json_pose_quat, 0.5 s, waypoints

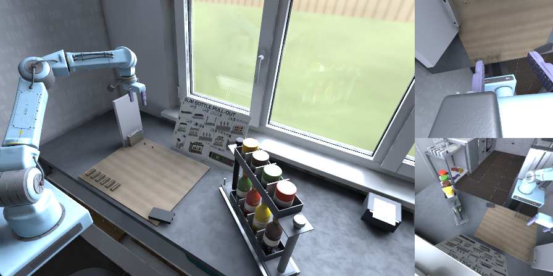R 618 70 351, -1 -2 -100, 0 -100 2, 68. Base. Camera -77 -788 886, 69 43 -58, 54 -84 1
{"arm": {"position": [0.618, 0.070, 0.351], "rotation": [0.011, 1.000, 0.000, -0.003], "gripper": 0.068}, "base": [0.000, 0.000, 0.000]}

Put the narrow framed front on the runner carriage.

{"arm": {"position": [0.618, 0.069, 0.350], "rotation": [0.008, 1.000, 0.008, -0.002]}, "base": [0.000, 0.011, -0.002]}
